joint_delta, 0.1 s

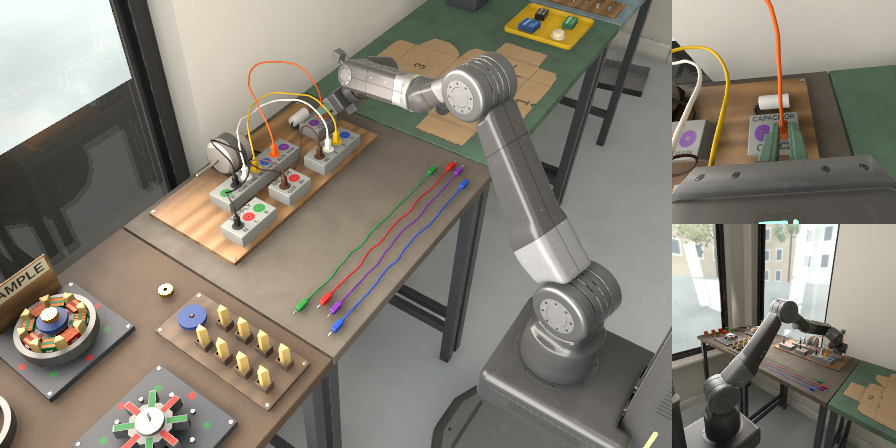R joints 14 49 54 19 33 -26, 814 -214 893, 72 0 -70, 0 -100 0, 11. Torso joints 305. Base. Camera -49 845 1839, 44 -55 -71, -80 -60 -3

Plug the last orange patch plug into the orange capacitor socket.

R500511504504491495489 B500500500
